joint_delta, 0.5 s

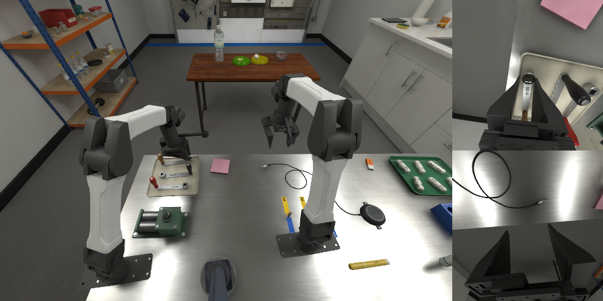R joints 1 24 76 79 89 1, 399 -294 118, 2 1 -100, 0 100 1, 75. L joints 22 37 75 66 89 108, 458 86 36, 2 -3 -100, -100 8 -2, 28. Camera -81 -10 645, 67 -9 -74, -13 -99 0

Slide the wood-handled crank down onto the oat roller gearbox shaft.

L501500498511494494472
